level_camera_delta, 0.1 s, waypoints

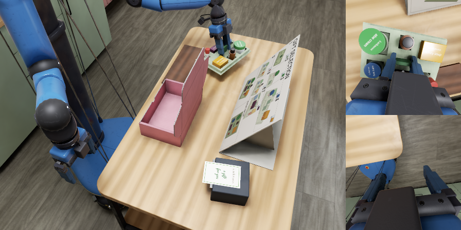R -282 715 409, 0 100 0, -37 0 -93, 94. L 209 787 1019, 24 94 -24, -70 0 -71, 35. Base. Camera 880, -2 77 63, 100 2 0

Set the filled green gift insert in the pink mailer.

R501499501500500500500 L501501501500500500490 B485476500
